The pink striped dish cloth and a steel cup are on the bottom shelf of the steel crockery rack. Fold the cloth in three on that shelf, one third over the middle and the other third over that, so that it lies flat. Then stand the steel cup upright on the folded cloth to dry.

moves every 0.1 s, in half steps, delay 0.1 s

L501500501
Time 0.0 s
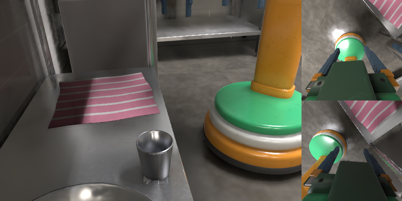C528 R519540464501600499422501563080e533468512 L557529427500600500422500562080e600472400

R501502501 L503502500
R503510500e500510500 L503510500e500510500
R503520500e500522500 L500520500e500522500
R500528500e500532500 L500530500e500532500
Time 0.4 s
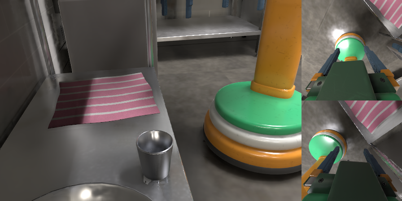C528 R519543464501600499422501563080e533471512 L557532427500600500422500562080e600475400

R500538500e500538500 L503538500e500538500
R503546500e501542499 L503546500e501542501
R503550500e503544497 L500552500e500542503
R500544500e501542499 L501546501e500540500
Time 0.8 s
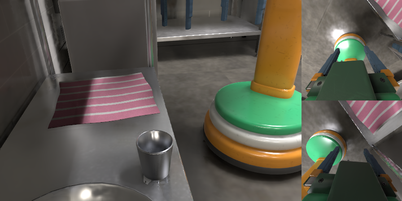C528 R519552464501600499422501563080e534477511 L557541427500600500422500562080e601481400

R500538500e500540500 L501538501e500540500
R503538500e499538501 L501538499e500540500
R503540500e500540500 L501540499e500540500
R500538500e500540500 L501538501e500540500
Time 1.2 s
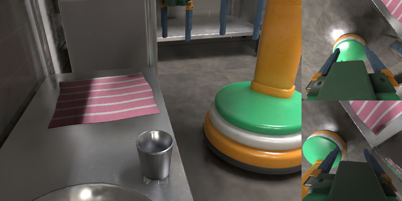C528 R519561464501600499422501563080e534487511 L557550426500600500422500562080e601490400

R500540500e500540500 L501540501e500540500
R500538500e499538501 L501538501e500540500
R501538501e499540501 L501540499e500540500
R503542500e500542500 L500542500e500542500
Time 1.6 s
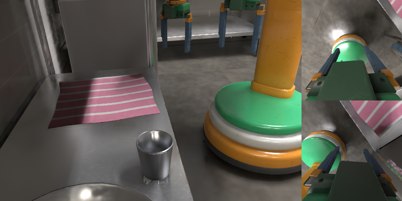C528 R519571464501600499422501563080e534498511 L557560427500600500422500562080e601502400

R501542499e500542500 L501542501e500542500
R500540500e500542500 L501540501e500542500
R501538501e500540500 L501540499e500540500
R501538501e500540500 L501538499e500540500
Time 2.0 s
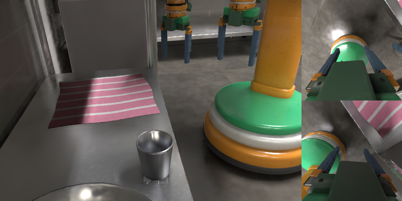C528 R519579464501600499422501563080e534505511 L557568427500600500422500562080e601509400

R500540500e500540500 L501540501e500540500
R501540499e500540500 L501540501e500540500
R501538499e500540500 L500538500e500540500
R500538500e499538501 L500538500e500540500
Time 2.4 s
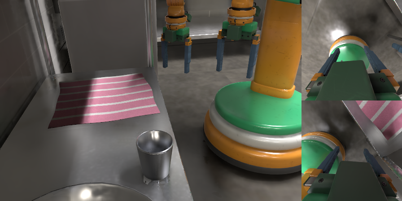C528 R519588464501600499422501563080e534514511 L557577427500600500422500562080e601518400

R501536501e499538501 L501538501e499538499
R501530501e497536503 L503530500e498538496
R500520500e497528503 L501520499e499530499
R500510500e499516501 L500510500e499516499
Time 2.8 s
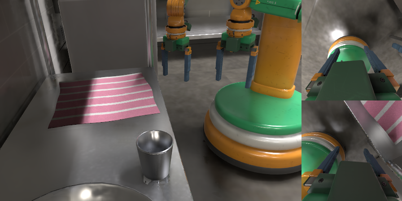C528 R519595464501600499422501563080e533522512 L557584427500600500422500562080e600526400

hold
hold
hold
hold
R486466482496508507486
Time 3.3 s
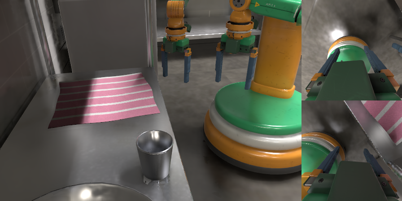C528 R519596464501600499422501563080e533524512 L557585427500600500422500562080e600528400

R471434463494518513479
R458438446492524515500
R447456433489526515497
R441468428489524515500
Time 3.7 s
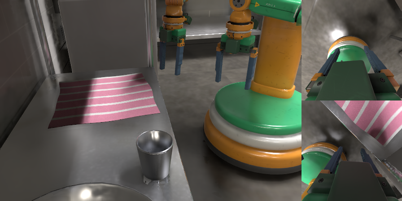C528 R510584453490599495433498575056e530527505 L557585427500600500422500562080e600528400

R439474424491522516496
R438480423491522516500
R438486423489522515493
R438492423488522516500
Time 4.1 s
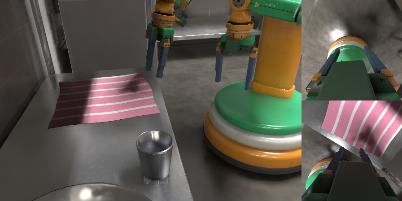C528 R498580439480598492445496584045e526530493 L557585427500600500422500562080e600528400

R438496423490524518493
R437500424490522518500
R437502424490522518491
R438506423488522516500
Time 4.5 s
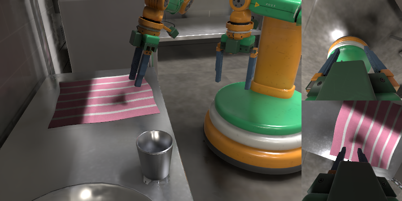C528 R484580422468594491461496592029e523530476 L557585427500600500422500562080e600528400

R441510425489520515491
R449510438491516513500
R459510447492512512500
R464512454493512510500
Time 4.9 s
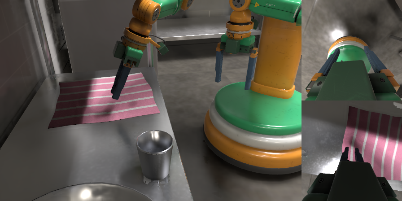C528 R471582407458590491475499597020e522524458 L557585427500600500422500562080e600528400

R477508469496508507500
hold
hold
hold
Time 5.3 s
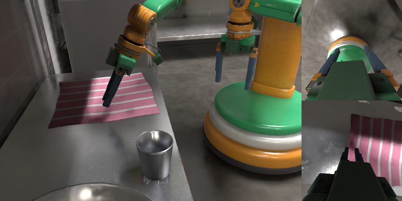C528 R467583402454588491480499598020e522516448 L557585427500600500422500562080e600528400

hold
hold
R503498503
hold
hold
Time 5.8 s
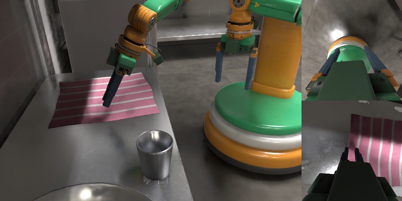C528 R467583402454588491480500598020e523517448 L557585427500600500422500562080e600528400

hold
R501498501 L500504500
R501496501e499512507 L500510500e500508500
R501496501499500501500e496524510 L503516500e501518499
Re496530510 L503522500e501526499
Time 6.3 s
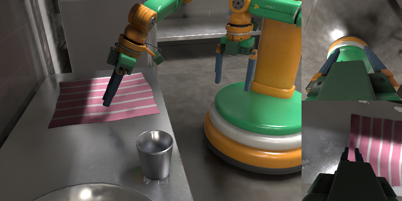C528 R467583402454588491480500598020e522520450 L557587427500600500422500562080e600530400

Re495532509 L500530500e500530500
Re493536507 L500534500e500534500
Re493536505 L501536501e500538500
Re493536502 L501538501e500540500
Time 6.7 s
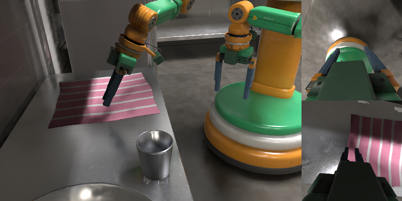C528 R467583402454588490480500598020e521526452 L557594427500600500422500562080e600535400

Re494534500 L500538500e499538499
Re493532499 L500536500e500536497
Re493526499 L501532499e501534499
R501500501e494522497 L501528499e501530499
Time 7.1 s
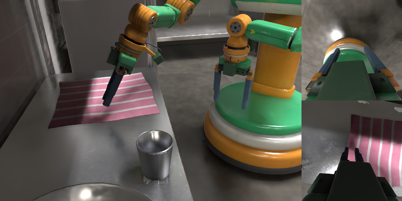C528 R467583402454588490480500598020e519535453 L557603427500600500422500562080e600546400

Re497518497 L501522501e500524500
L501516501e500516500
R500500500 L500510500e500508500
hold
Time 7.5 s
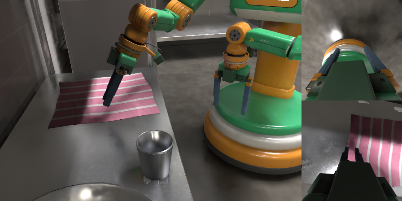C528 R467583402454588490480500598020e519538452 L557606427500600500422500562080e600549400

hold
hold
R503528503500500500503
R504554504501500499500
R503552503
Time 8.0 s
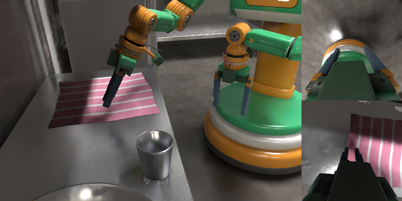C528 R467586402454588490480500598021e519539453 L557607427500600500422500562080e600550400

R503538503
R501520501
hold
R501502501500500500497
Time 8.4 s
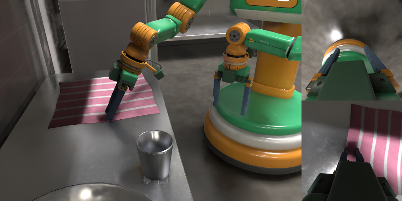C528 R468594403454588491480500598023e521540452 L557607427500600500422500562080e600550400

hold
hold
hold
hold
R501506501500500500494
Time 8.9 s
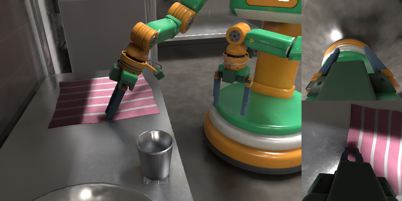C528 R468594403454588491480500598020e521540452 L557607427500600500422500562080e600550400

R501508501500500500490
R501508501501500499495
R500510503
R500510503501500499497
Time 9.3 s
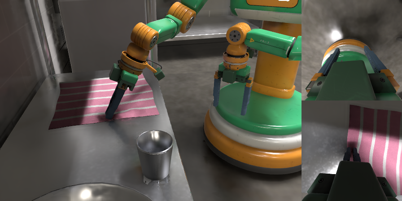C528 R468594402454588490480500598008e521540452 L557607427500600500422500562080e600550400

hold
R502510504501500499507 L500500500
hold
hold
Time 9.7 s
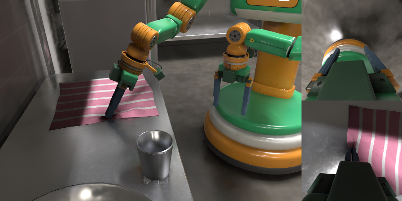C528 R468594402454588490480500598008e521540452 L557607427500600500422500562080e600550400

R501510501501500499495
hold
hold
hold
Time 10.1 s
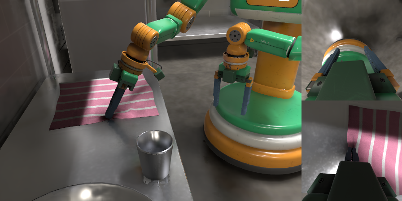C528 R468594402454588491480500598002e521540452 L557607427500600500422500562080e600550400

hold
R500508503
hold
R502506504
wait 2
R500472508
R499440516
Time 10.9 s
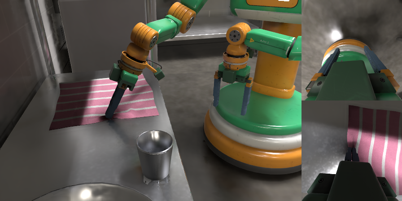C528 R468594402454588490480500598002e521540452 L557607427500600500422500562080e600550400

R496430523
R493438534
R492450544
R490462553
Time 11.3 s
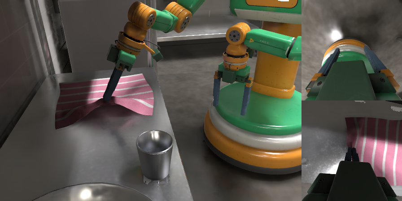C528 R467581407454588490480500598002e518540457 L557607427500600500422500562080e600550400

R489476560
R489488560
R489504560
R489518560
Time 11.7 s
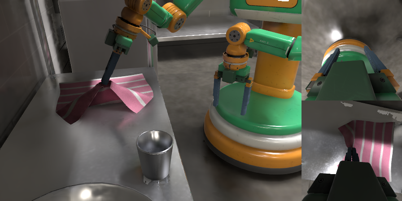C528 R464576419454588490479500598002e515542466 L557607427500600500422500562080e600550400

R490534553
R492546544
R495556533
R497560521
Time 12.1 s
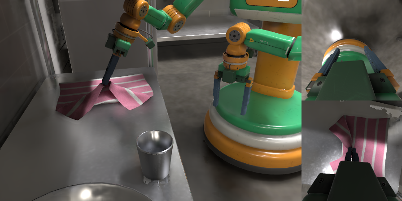C528 R462583431454588490479500598002e517546477 L557607427500600500422500562080e600550400

R499538510
hold
hold
hold
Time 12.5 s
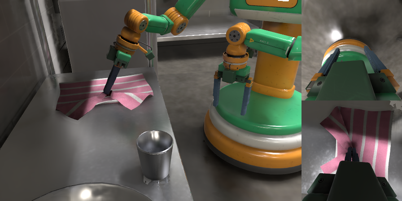C528 R461592434454588491480500598002e519548479 L557607427500600500422500562080e600550400

hold
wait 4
R500498503500500500512
R500494508500500500520
R501484511
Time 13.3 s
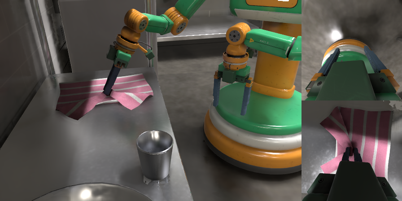C528 R461591434454589491480500598022e519548479 L557607427500600500422500562080e600550400

R496472504499500501504
R483458468499496507500
R469454429498494514500
R460466410495492517500
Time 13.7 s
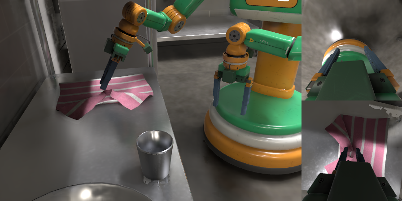C528 R458585430451587489478500598026e517547478 L557607427500600500422500562080e600550400

R455486406494490519500
R454510410493490520500
R458526421494490519500
R476520452496492513500
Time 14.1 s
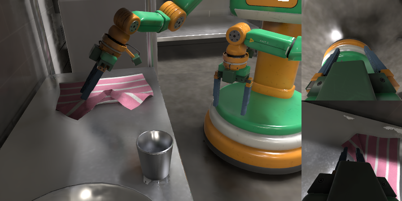C528 R448584411442579483472500596026e515541462 L557607427500600500422500562080e600550400

R493504483
hold
hold
hold
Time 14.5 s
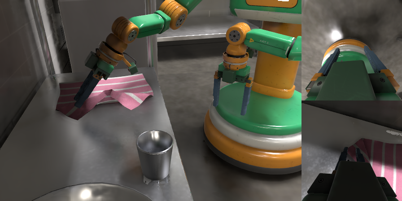C528 R446586406439577481470500595026e516538457 L557607427500600500422500562080e600550400

hold
R497522503498512509500
R494542503495522514500
R500544500496514510500
R503536500
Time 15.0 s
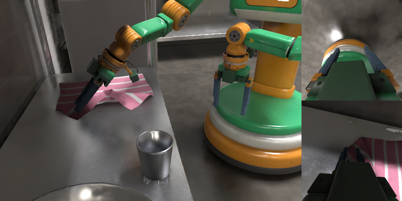C528 R445590407433573485478500598026e517538455 L557607427500600500422500562080e600550400

R503520500
hold
hold
R503510503503500497490
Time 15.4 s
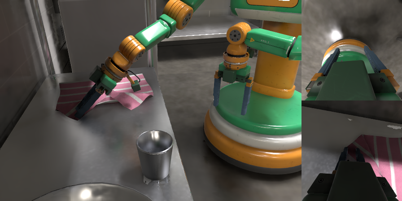C528 R445594407431571485479500598026e519537452 L557607427500600500422500562080e600550400

R503508503503500497490
R502508504503502497493
hold
hold
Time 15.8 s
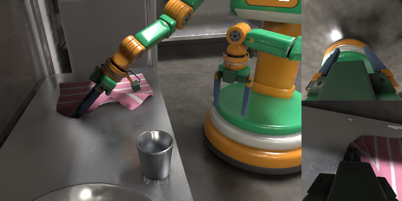C528 R445594406431571486480500598008e519537451 L557607427500600500422500562080e600550400

R503510506501500499495
hold
hold
R502508504
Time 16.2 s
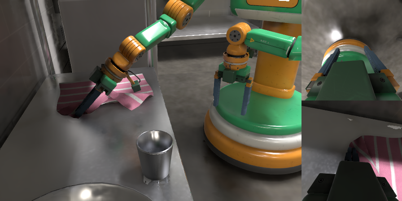C528 R445594406431571486480500598002e519537451 L557607427500600500422500562080e600550400

hold
R503506506
hold
R502506504
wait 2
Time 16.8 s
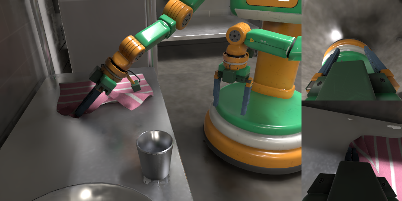C528 R445594406431571486480500598002e519537452 L557607427500600500422500562080e600550400

R496474510501502499500
R492446517500504500500
R489440527499508504500
R484452539500510506500
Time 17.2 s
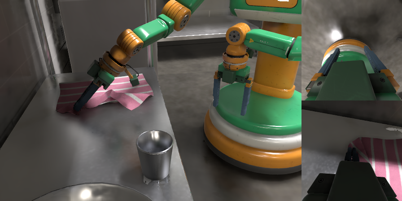C528 R444588408432572487481500598002e517539455 L557607427500600500422500562080e600550400

R480468544500510506500
R478480545499512507500
R478492548499514507500e490502526
R478502548500512506500
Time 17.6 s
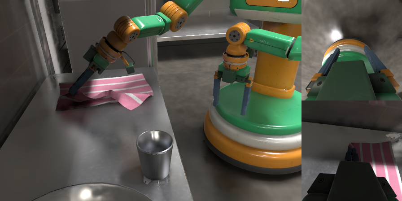C528 R439581418427568493490500599002e515541463 L557607427500600500422500562080e600550400

R480514546500512506500
R480526544500512506500
R485542535500508506500
R491550525500506503500
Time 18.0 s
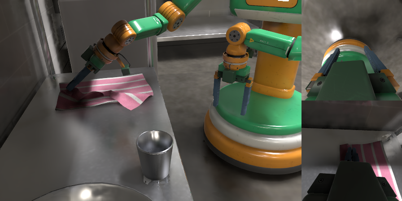C528 R435584427425566498498500600002e515541465 L557607427500600500422500562080e600550400

R496532513
hold
hold
hold
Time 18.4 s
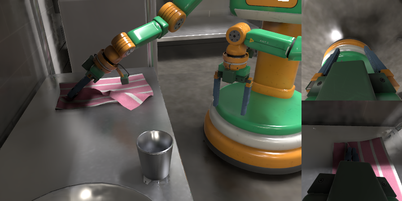C528 R433591430424565500501500600002e515542465 L557607427500600500422500562080e600550400

hold
R502498504500500503512
R500496508500500503520
R499484510500500500500
R505472507500498497503
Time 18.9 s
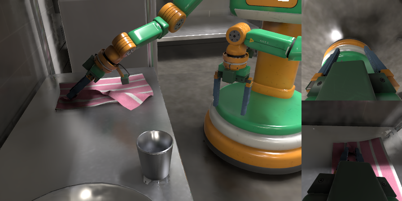C528 R433591431423564500500500600022e515542467 L557607427500600500422500562080e600550400

R534464493500492494500
R567462477501484490500
R582468469502478486500
R586476467502476486500
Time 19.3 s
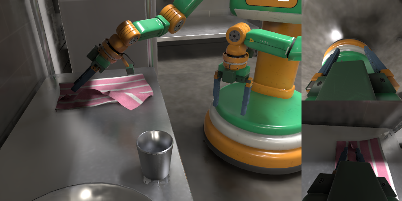C528 R441584430426568496494500600025e516545472 L557607427500600500422500562080e600550400

R588486469502476486500
R589498470503476484500
R588508471505476483500e508508510
R586514473506476484500
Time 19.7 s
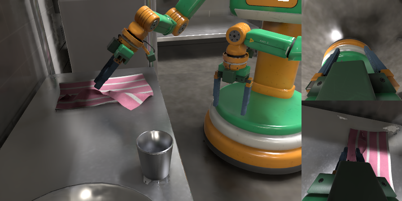C528 R460581423436575484476500597025e519549477 L557607427500600500422500562080e600550400

R588522474505476486500
R580526477505478486500
R550518486504486490500
R518508495501494496500
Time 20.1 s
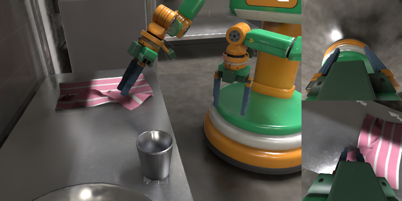C528 R478585417448582477459500591025e522551478 L557607427500600500422500562080e600550400

hold
hold
R503508500500488500500
R504520501500476500500
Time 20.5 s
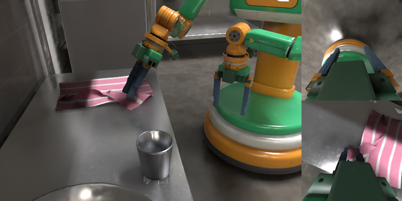C528 R480586416450583476457500590025e523551478 L557607427500600500422500562080e600550400

R503528503500476500500
R501532501500482500500
R501532499
R503528500500498500500
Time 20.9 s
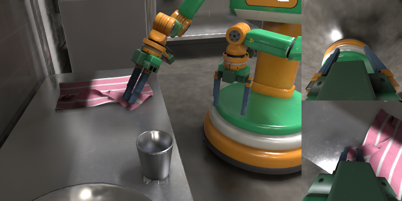C528 R481593417455583468442500582025e523551484 L557607427500600500422500562080e600550400

R501514501
hold
hold
R501510501501500499490
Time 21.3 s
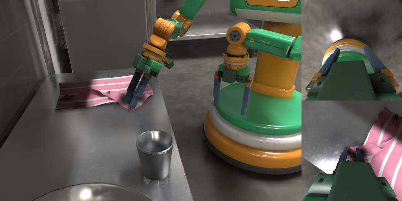C528 R481594416454582467442500581025e524552484 L557607427500600500422500562080e600550400

R501508501501500499490
R500508503504500498490
hold
hold
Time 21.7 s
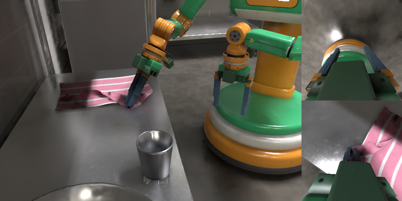C528 R481594416454583467442500581009e523552484 L557607427500600500422500562080e600550400

R501508501501500499495
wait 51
R501506501
hold
hold
R502476510500500500500
